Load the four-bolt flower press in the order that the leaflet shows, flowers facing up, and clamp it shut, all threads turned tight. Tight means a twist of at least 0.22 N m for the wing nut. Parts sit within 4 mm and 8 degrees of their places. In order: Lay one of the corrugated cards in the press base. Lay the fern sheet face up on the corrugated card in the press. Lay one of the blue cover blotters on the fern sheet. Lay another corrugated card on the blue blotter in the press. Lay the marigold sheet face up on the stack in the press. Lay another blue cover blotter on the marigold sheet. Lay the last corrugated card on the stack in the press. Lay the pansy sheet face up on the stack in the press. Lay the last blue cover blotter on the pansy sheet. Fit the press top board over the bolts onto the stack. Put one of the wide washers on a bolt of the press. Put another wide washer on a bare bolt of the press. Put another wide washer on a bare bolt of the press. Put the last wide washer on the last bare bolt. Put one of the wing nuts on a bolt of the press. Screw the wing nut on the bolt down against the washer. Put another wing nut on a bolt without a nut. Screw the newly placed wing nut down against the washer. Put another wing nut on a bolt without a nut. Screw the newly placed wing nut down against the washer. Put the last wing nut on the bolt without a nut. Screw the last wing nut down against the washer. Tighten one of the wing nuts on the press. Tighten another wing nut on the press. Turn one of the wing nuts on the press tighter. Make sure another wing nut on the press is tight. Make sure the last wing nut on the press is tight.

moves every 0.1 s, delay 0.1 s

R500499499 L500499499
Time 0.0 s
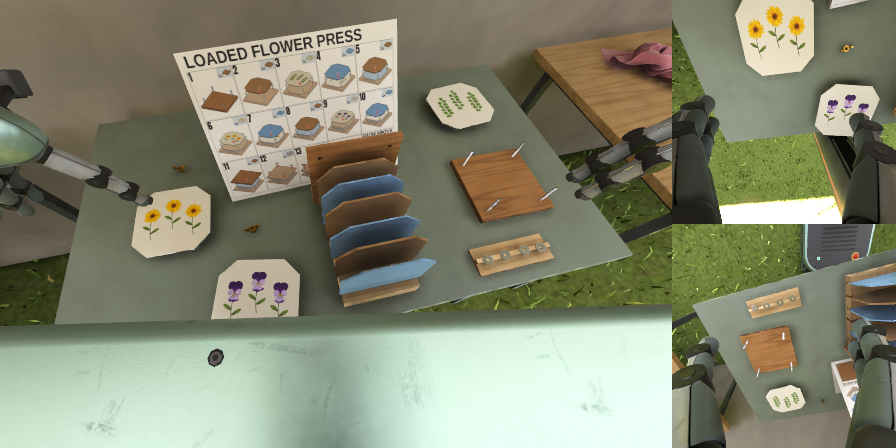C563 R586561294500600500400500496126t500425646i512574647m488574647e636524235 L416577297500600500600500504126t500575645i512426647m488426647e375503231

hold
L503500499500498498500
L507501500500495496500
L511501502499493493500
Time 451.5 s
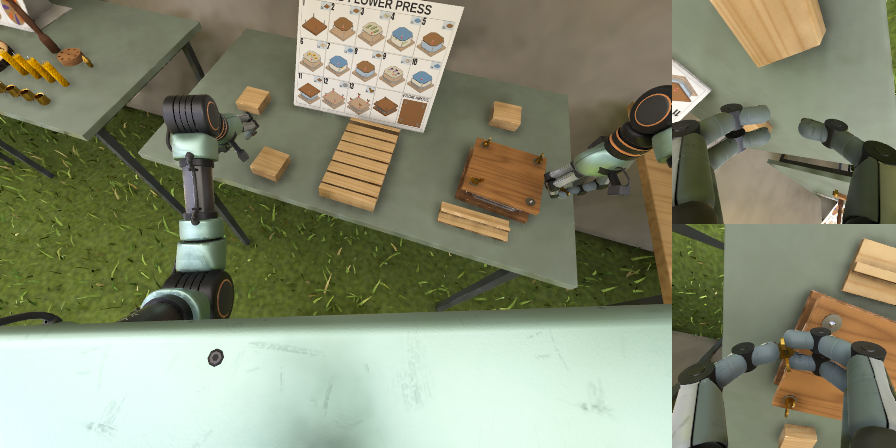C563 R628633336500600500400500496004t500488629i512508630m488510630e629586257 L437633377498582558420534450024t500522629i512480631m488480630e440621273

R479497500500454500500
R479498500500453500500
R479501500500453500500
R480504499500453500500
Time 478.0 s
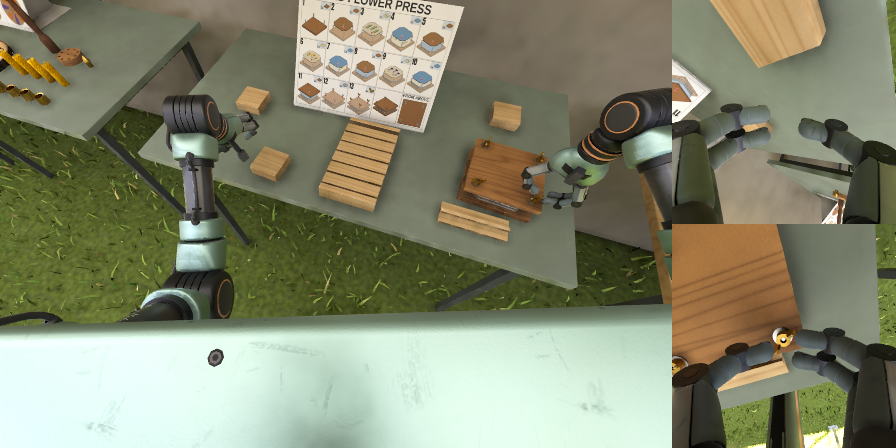C563 R618635335500600500586500449018t500481630i512518630m488516630e626591257 L437633377498582558420534450024t500522629i512480631m488480630e440621273

R499498498500443500500i500500501
R499498499500444500500
R499499499500444500500
R499499499500444500500
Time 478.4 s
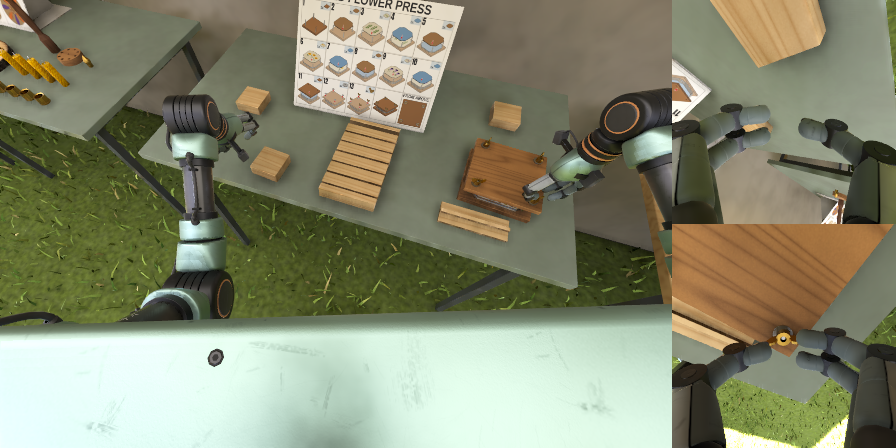C563 R618635335500600500598500521021t500480630i512519630m488518631e626591257 L437633377498582558420534450024t500522629i512480631m488480630e440621273

R500499499500443500500
R500498499500444500500
R499498498500444500500
R499499498500444500500
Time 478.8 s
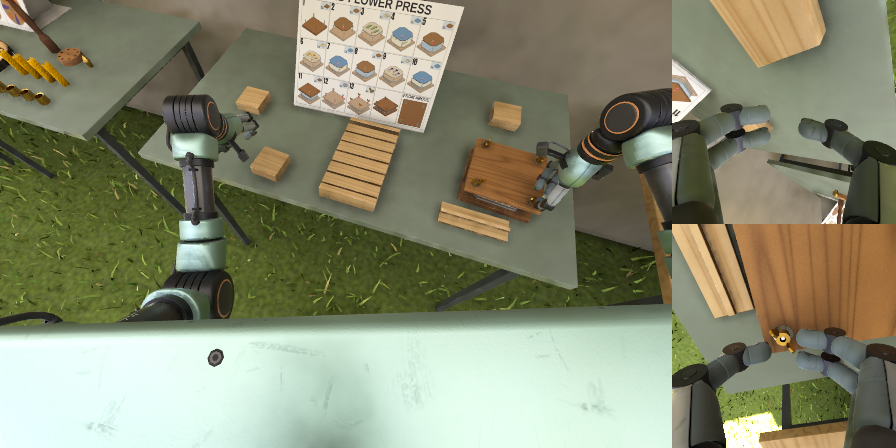C563 R618635335500600500540500592021t500480630i512519631m488518631e626591257 L437633377498582558420534450024t500522629i512480631m488480630e440621273

R499499499500445500500
R499498499500445500500
R499498499500445500500
R499499499500443500500
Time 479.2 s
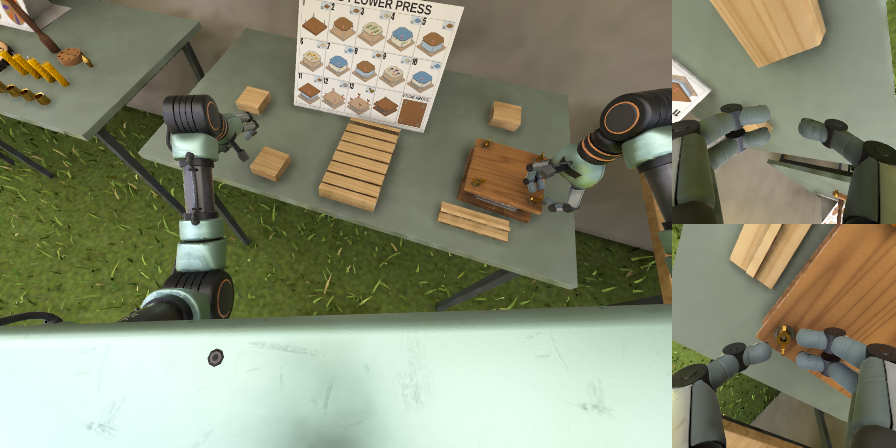C563 R618635335500600500469500595021t500480630i512519631m488518631e626591257 L437633377498582558420534450024t500522629i512480631m488480630e440621273

R499499499500444500500
R500499499500445500500
R500498498500444500500
R499498498500443500500
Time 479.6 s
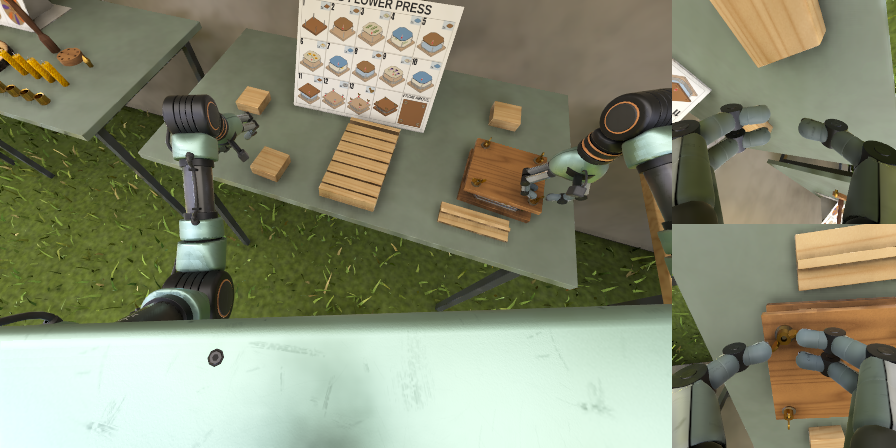C563 R618635335500600500405500530021t500480630i512519631m488518631e626591257 L437633377498582558420534450024t500522629i512480631m488480630e440621273

R499499499500443500500
R499499499500444500500
R499499499500444500500
R499499499501444499500
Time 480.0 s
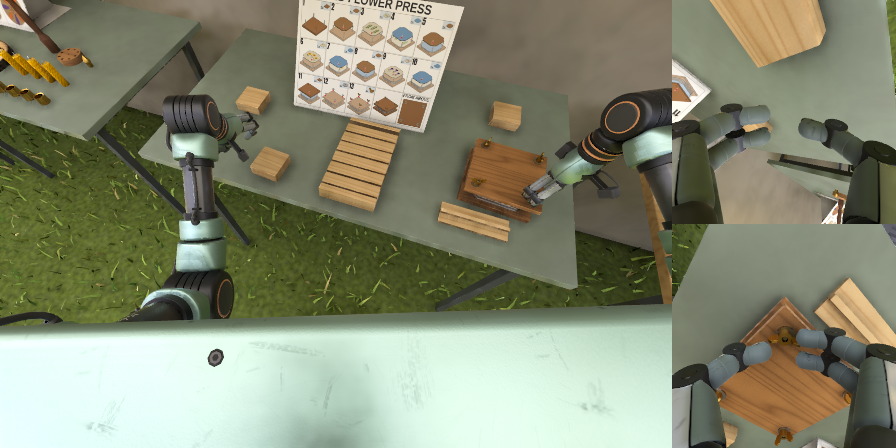C563 R618635335500600500414500449021t500480630i512519631m488518631e626591257 L437633377498582558420534450024t500522629i512480631m488480630e440621273

R499498499501445500500
R499498498500445500500
R499504498500458500500
R499513499500479500500
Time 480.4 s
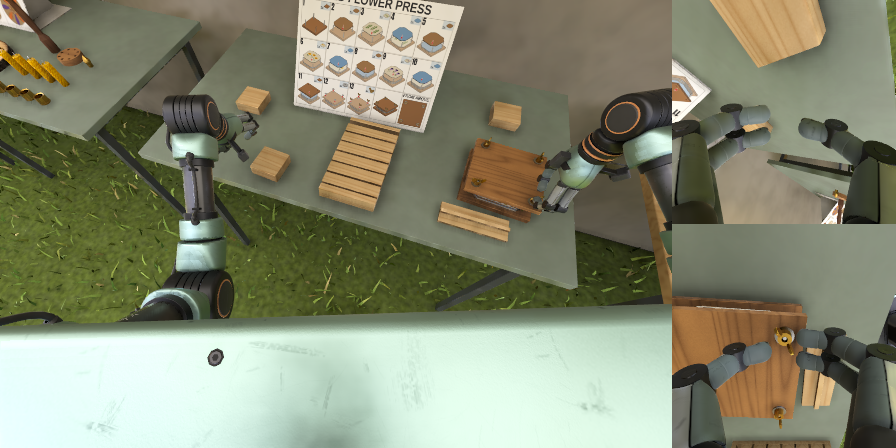C563 R618634335500600500481500402021t500480630i512519631m488518631e626591257 L437633377498582558420534450024t500522629i512480631m488480630e440621273

R500512499500492500500
R500505499500498499500
hold
hold
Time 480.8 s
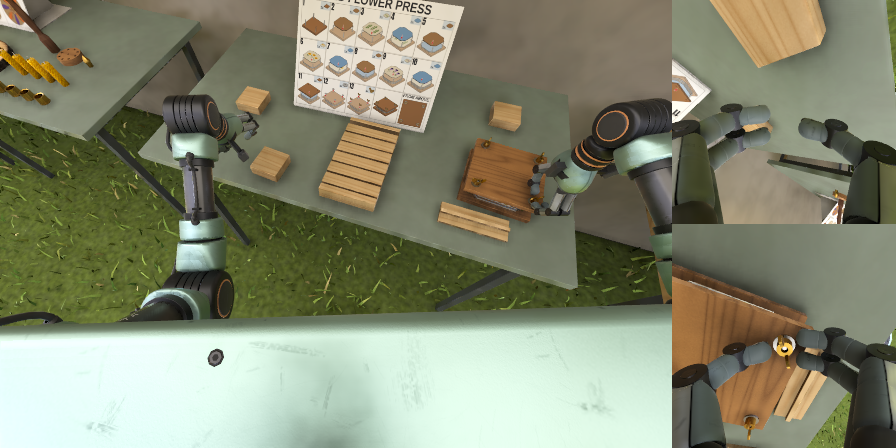C563 R618639335500600500500500400021t500480630i512519631m488518631e625593256 L437633377498582558420534450024t500522629i512480631m488480630e440621273

Rt500502500i500498500m500498500
R499498499500501500500t500506500i500495500m500495500
Ri500495500
R499499499500502500500i500495500m500495500
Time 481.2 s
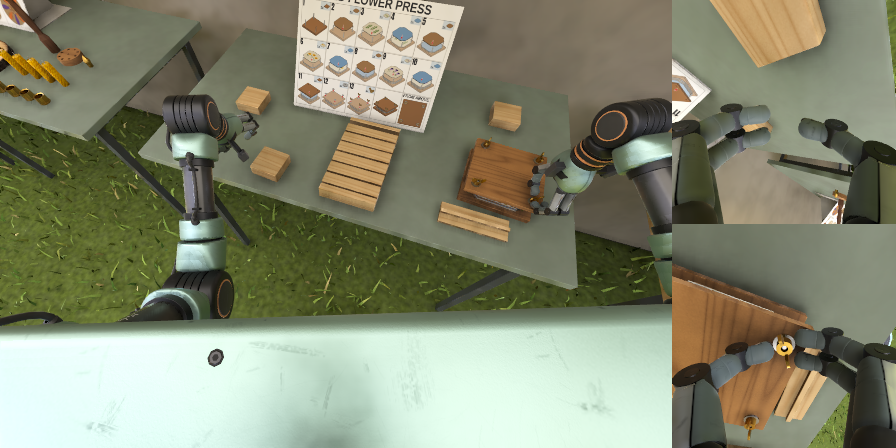C563 R618639335500600500500500400015t500484630i512516631m488515631e625593256 L437633377498582558420534450024t500522629i512480631m488480630e440621273

Rt500503500i500495500m500495500
R499499499501501500500t500503500i500495500m500495500
R499498499501501500500t500498500i500495500m500499500
R500499498500505500500i500494499m500500499
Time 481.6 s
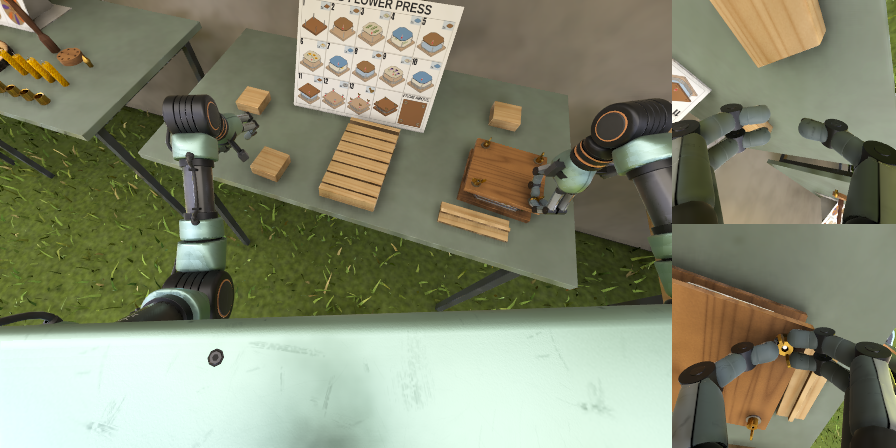C563 R618639335500600501498501400007t500487630i512510631m488512631e625593256 L437633377498582558420534450024t500522629i512480631m488480630e440621273

R500499499500525500500t500498499i500494499
R499499499500545500500t500504498i500499499m500497499
R499498499500554500500t500506497i500499498m500494498
R499499500500556500500t500508497i500498498m500492497
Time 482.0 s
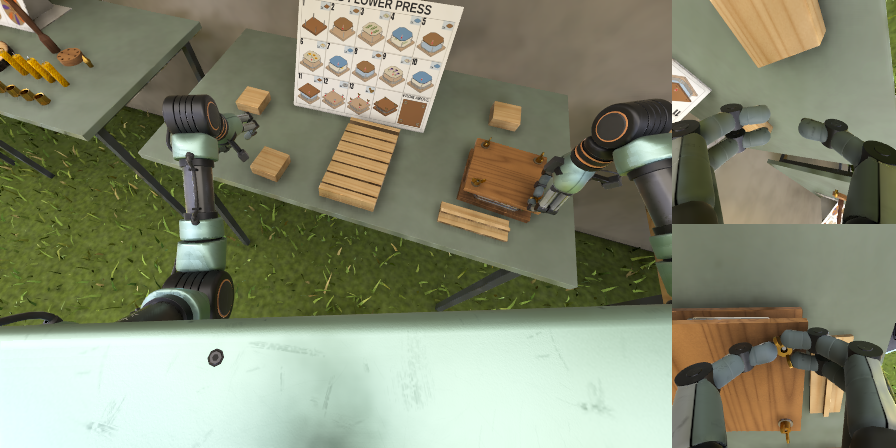C563 R618639335500600500454500411006t500486629i512506630m488513631e625593256 L437633377498582558420534450024t500522629i512480631m488480630e440621273

R499499500500556500500t500505498i500499499m500494497
R498499499500557500500t500503499
R498499500501557500500t500504498i500499499m500493497
R499499500501556500500i500498498m500493496
